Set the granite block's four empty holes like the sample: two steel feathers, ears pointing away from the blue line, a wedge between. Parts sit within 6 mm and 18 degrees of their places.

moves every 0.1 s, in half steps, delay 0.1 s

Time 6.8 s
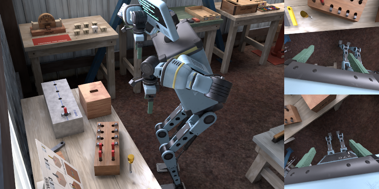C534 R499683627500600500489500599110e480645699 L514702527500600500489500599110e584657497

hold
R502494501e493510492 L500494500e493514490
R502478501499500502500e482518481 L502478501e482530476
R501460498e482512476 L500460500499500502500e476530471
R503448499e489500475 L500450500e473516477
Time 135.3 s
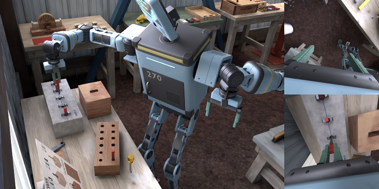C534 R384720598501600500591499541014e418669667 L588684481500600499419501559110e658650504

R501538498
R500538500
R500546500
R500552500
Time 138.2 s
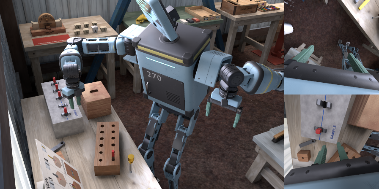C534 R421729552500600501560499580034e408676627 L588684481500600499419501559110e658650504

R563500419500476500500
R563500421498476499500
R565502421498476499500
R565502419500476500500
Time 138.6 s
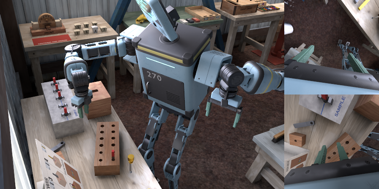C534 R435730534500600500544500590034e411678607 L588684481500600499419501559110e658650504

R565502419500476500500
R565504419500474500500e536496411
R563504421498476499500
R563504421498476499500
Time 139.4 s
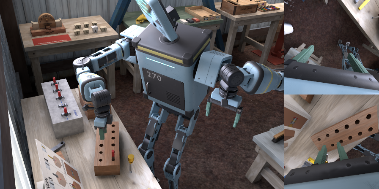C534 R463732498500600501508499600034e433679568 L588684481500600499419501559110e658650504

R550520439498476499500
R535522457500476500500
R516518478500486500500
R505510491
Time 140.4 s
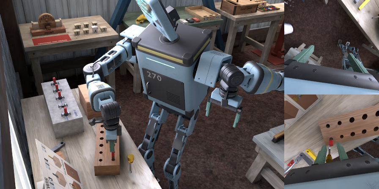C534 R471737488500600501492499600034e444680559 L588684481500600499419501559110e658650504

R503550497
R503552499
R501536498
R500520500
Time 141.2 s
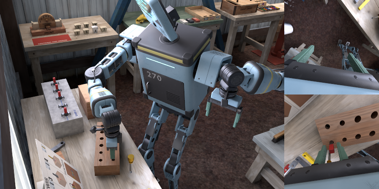C534 R472748487500600501492499600034e446685559 L588684481500600499419501559110e658650504

hold
hold
hold
hold
R500478500
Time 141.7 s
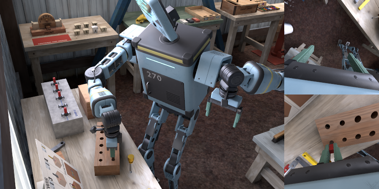C534 R472748487500600501492499600014e446685559 L588684481500600499419501559110e658650504

R500454500
R500430500
R499418504
R491412512500510500500
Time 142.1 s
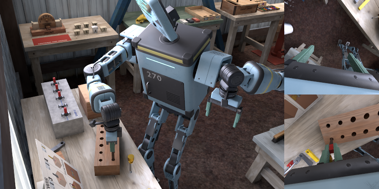C534 R472734488500600500492500600014e444678559 L588684481500600499419501559110e658650504

R479418524500522500500
R461428543500526500500
R449438560500526500500
R438452571500526500500
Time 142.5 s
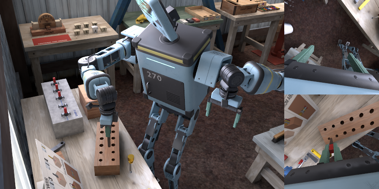C534 R464718496500600500511500599014e434671567 L588684481500600499419500559110e658650504

R434464576503528499500
R432472577503528499500
R431478579500526500500
R430484581500526500500
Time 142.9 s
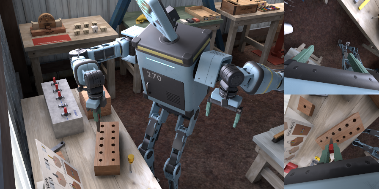C534 R449711513500600500531500595014e420669583 L588684480500600499419500559110e658651504

R430486581502526501500
R430488581502526501500
R429492579500526500500
R429494579501528498500
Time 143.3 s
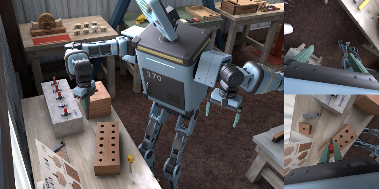C534 R434708531500600500549500587014e411669603 L588684481500600499419500559110e658651504

R430494581501528498500
R430496581500526500500
R431498579502526501500
R431500579502526501500
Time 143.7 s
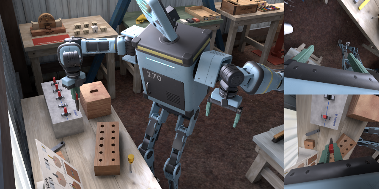C534 R418707549500600500566500575014e408670623 L588684481500600499419500559110e658651504

R428500580500526500500e502492588
R428500580500526500500
R431502579500526500500
R434518576500526500500
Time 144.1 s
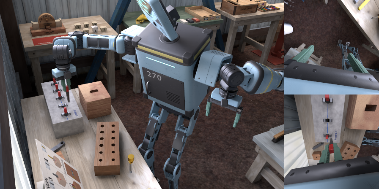C534 R405708565501600500579500562014e409669638 L588684481500600499419500559110e658650504

R439530569500526500500
R457544548502528501500
R476548525502526501500
R490532509500514500500
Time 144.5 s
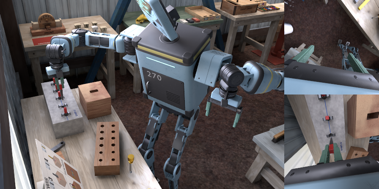C534 R393717579500600500591499542014e412671652 L588684481500600499419501559110e658650504

R499514502
hold
hold
hold
hold
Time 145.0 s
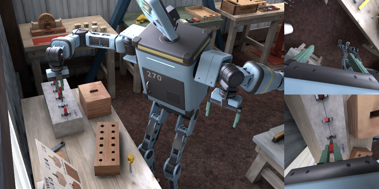C534 R393719579501600500591499541014e412671653 L588684481500600499419501559110e658650504

hold
R499514497
R499530496
R499538496
R499536497
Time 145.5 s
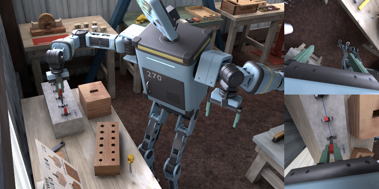C534 R393724578501600500591499541014e412672652 L588684481500600499419501559110e658650504

R500546500
R500554500
R500552500
R500542500
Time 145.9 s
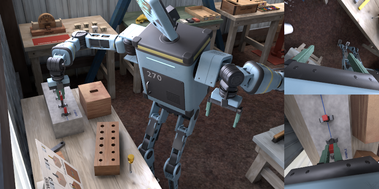C534 R393735578501600500591499541014e412675652 L588684481500600499419501559110e658650504

R500530500
R498518499499502502500
R499508497
R499504497500500500520
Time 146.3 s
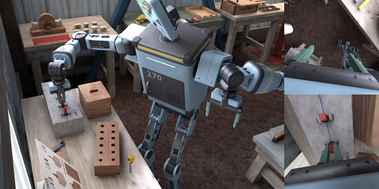C534 R393739578500600500591500541014e412676652 L588684481500600499419501559110e658650504

hold
hold
hold
hold
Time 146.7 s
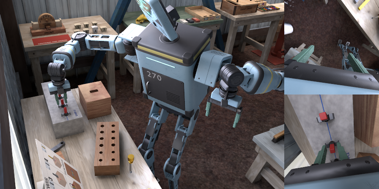C534 R393740578501600500591499541034e412676652 L588684481500600499419501559110e658650504

hold
hold
R499476502
R501448503
R508426503
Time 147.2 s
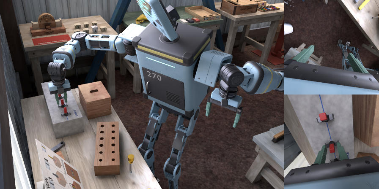C534 R393736578501600500591499541034e412675652 L588684481500600499419501559110e658650504

R516418508
R532418516
R549426522
R554444526
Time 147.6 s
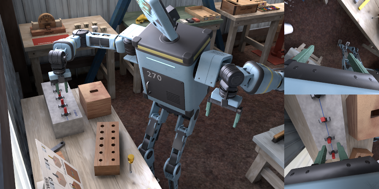C534 R398719581500600500591500541034e413671656 L588684481500600499419501559110e658650504

R553462525
R538480518500500500500
R522492510
R509498503
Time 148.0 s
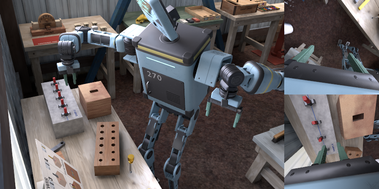C534 R408711585500600500591500541034e415669661 L588684481500600499419501559110e658650504

hold
hold
hold
hold
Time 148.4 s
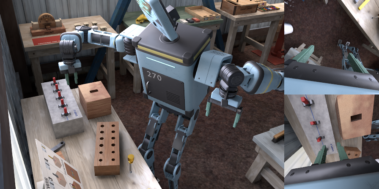C534 R409711585500600500591500541034e415669661 L588684481500600499419501559110e658650504

hold
hold
hold
hold
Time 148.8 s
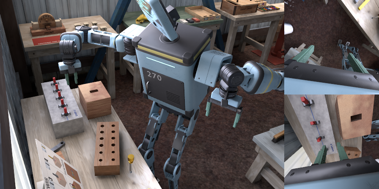C534 R409711585500600500591500541034e415669661 L588684481500600499419501559110e658650504

hold
hold
hold
hold
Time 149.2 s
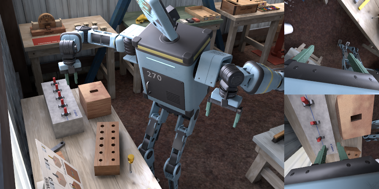C534 R409711585500600500591500541034e415669661 L588684481500600499419501559110e658650504

done
